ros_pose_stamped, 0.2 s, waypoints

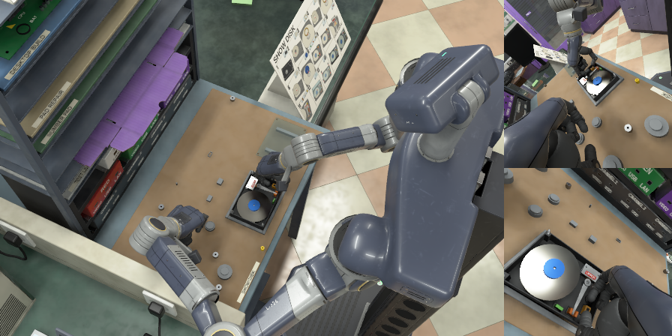R 354 -60 906, -22 2 -98, 98 -1 -22, 7, tips 18 31 106, 18 63 108, 6 43 74, -10 41 66, -22 39 58. L 468 199 984, -1 0 -100, 17 98 0, 10, tips 17 -29 106, 18 -65 107, 6 -43 74, -10 -40 66, -21 -39 60. Base. Camera 129 654 2359, 18 -45 -88, -91 -42 3
right_pose: {position: {x: 0.3538, y: -0.0602, z: 0.9062}, orientation: {x: -0.707, y: -0.699, z: 0.070, w: 0.084}}
right_gripper: {position: 0.0067}
right_thumb: {thumb_x: 0.0179, thumb_y: 0.0312, thumb_z: 0.1064}
right_index: {index_x: 0.0178, index_y: 0.0625, index_z: 0.1076}
right_middle: {middle_x: 0.0065, middle_y: 0.0432, middle_z: 0.0739}
right_ring: {ring_x: -0.0099, ring_y: 0.0408, ring_z: 0.0655}
right_little: {little_x: -0.0218, little_y: 0.0393, little_z: 0.0579}
left_pose: {position: {x: 0.4680, y: 0.1993, z: 0.9839}, orientation: {x: -0.087, y: -0.996, z: -0.001, w: 0.003}}
left_gripper: {position: 0.0096}
left_thumb: {thumb_x: 0.0174, thumb_y: -0.0293, thumb_z: 0.1062}
left_index: {index_x: 0.0176, index_y: -0.0645, index_z: 0.1074}
left_middle: {middle_x: 0.0065, middle_y: -0.0432, middle_z: 0.0742}
left_ring: {ring_x: -0.0097, ring_y: -0.0404, ring_z: 0.0660}
left_little: {little_x: -0.0214, little_y: -0.0389, little_z: 0.0596}
base: {forward: 0.0000, left: 0.0000, turn_left: 0.000}

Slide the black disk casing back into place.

right_pose: {position: {x: 0.3540, y: -0.0595, z: 0.9219}, orientation: {x: -0.707, y: -0.699, z: 0.070, w: 0.083}}
right_gripper: {position: 0.0072}
right_thumb: {thumb_x: 0.0178, thumb_y: 0.0312, thumb_z: 0.1063}
right_index: {index_x: 0.0177, index_y: 0.0624, index_z: 0.1075}
right_middle: {middle_x: 0.0064, middle_y: 0.0439, middle_z: 0.0736}
right_ring: {ring_x: -0.0099, ring_y: 0.0400, ring_z: 0.0656}
right_little: {little_x: -0.0217, little_y: 0.0393, little_z: 0.0589}
left_thumb: {thumb_x: 0.0174, thumb_y: -0.0292, thumb_z: 0.1061}
left_index: {index_x: 0.0175, index_y: -0.0644, index_z: 0.1073}
left_middle: {middle_x: 0.0064, middle_y: -0.0433, middle_z: 0.0744}
left_ring: {ring_x: -0.0098, ring_y: -0.0404, ring_z: 0.0662}
left_little: {little_x: -0.0209, little_y: -0.0390, little_z: 0.0589}
base: {forward: 0.0000, left: 0.0002, turn_left: 0.000}
